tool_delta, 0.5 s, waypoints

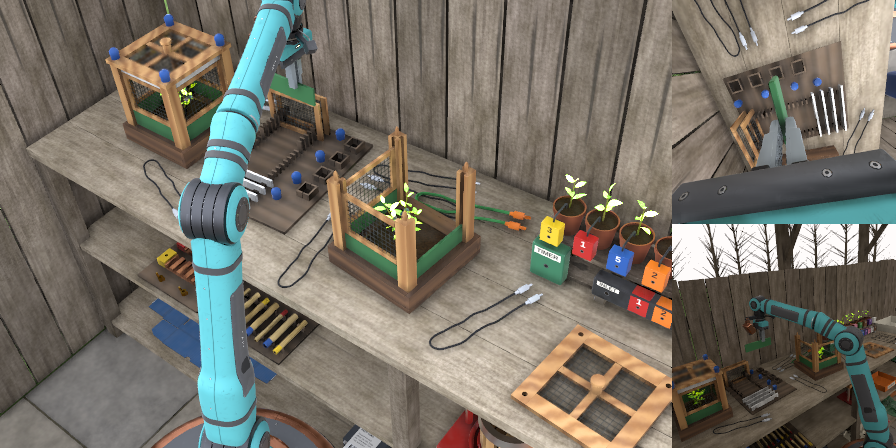R -196 1139 1713, 0 100 0, -62 0 -78, 7. Base. Camera 2298, -6 69 73, 100 9 0

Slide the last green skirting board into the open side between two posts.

R656537403500500501493 B500500500
